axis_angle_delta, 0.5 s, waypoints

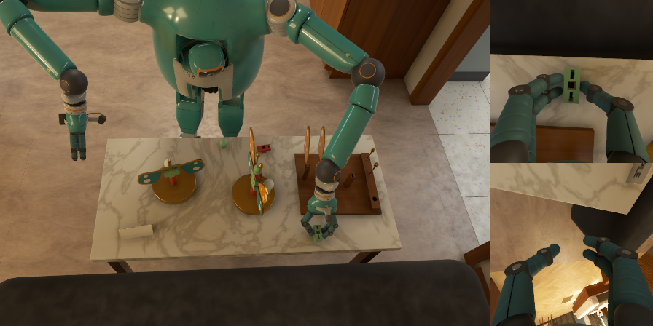R 429 -358 153, 41 -12 -91, 86 40 33, 35, tips 0 -26 145, 12 26 147, -12 25 147. L 580 418 28, 47 6 -88, 11 -99 -1, 24, tips 0 20 145, 12 -20 146, -12 -20 146. Base. Camera 1024 142 1193, -50 2 -86, -7 100 6

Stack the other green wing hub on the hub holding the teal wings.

right position: 0.0 0.0 0.0; gripper: 3.5; thumb: 0.0 0.0 0.0; index: 0.0 0.0 0.0; middle: 0.0 0.0 0.0
left position: -0.1 -0.1 1.3; rotation: -0.28 0.64 -0.71 0.7; gripper: 1.5; thumb: 0.0 -0.6 0.0; index: 0.0 0.4 0.0; middle: 0.0 0.4 0.0
base: 0.0 0.0 0.0
